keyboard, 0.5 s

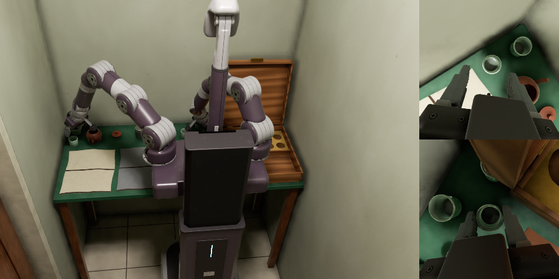R 61 1307 1558, 26 91 33, 79 0 -62, 44. L -581 1236 1428, -39 89 25, 57 1 82, 63. Base. Camera 1350, 4 66 75, 100 -6 0

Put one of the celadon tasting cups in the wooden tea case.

R> r17 s5 x3
